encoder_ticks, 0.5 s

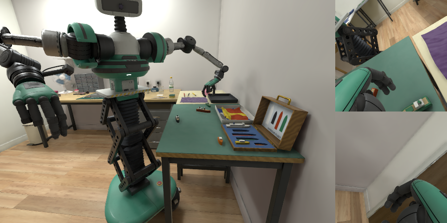R joints 68 109 -84 129 55 -24 38, 414 -396 200, 25 2 -97, 96 9 25, 21, tips 14 29 124, 24 65 125, 7 65 126, -10 40 66, -21 39 60. L joints 1 102 -45 71 134 -88 -166, 181 613 95, 0 0 -100, 60 80 0, 49, tips 15 -15 124, 24 -79 126, 6 -79 125, -10 -40 66, -21 -39 60. Torso joints 316. Base. Camera 845 -413 347, -72 63 -30, 67 74 -4
2827,3290,1095,3512,2671,1771,2480,21,14,29,124,24,65,125,7,65,126,-10,40,66,-21,39,60,2058,3206,1540,2852,3568,1045,159,49,15,-15,124,24,-79,126,6,-79,125,-10,-40,66,-21,-39,60,316,0,0,2048

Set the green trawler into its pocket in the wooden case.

2827,3289,1095,3513,2670,1769,2481,21,14,29,124,24,65,125,7,65,125,-10,41,66,-21,40,60,2052,3188,1538,2836,3544,1053,140,43,15,-22,124,24,-74,126,6,-74,125,-10,-40,66,-21,-39,60,316,0,0,2048
